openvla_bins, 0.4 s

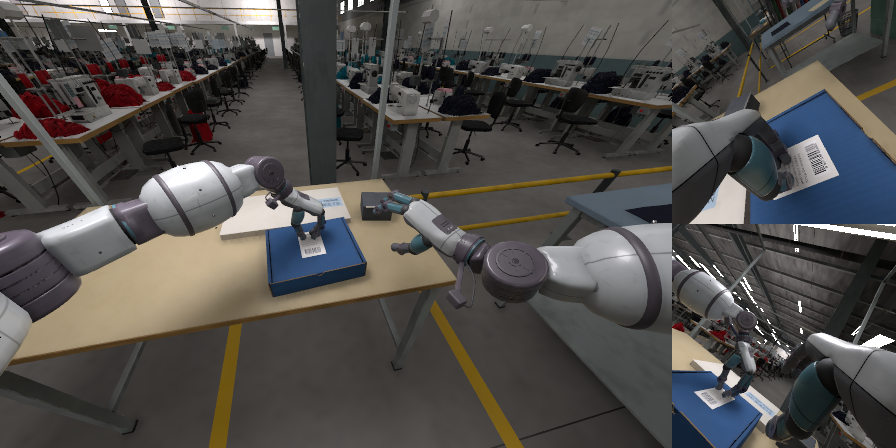R 132 11 553, -43 13 89, -40 -92 -6, 80, tips 21 8 153, 30 108 155, 6 108 154. L -91 34 741, -8 80 60, -92 17 -34, 13, tips 21 -41 153, 30 -74 154, 6 -75 154. Base. Camera 581, 0 -77 -63

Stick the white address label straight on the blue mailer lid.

128 128 128 128 128 128 171 128 128 128 128 128 128 128 128 128 128 120 122 129 128 128 65 128 134 128 128 118 129 127 119 128 128 128 128
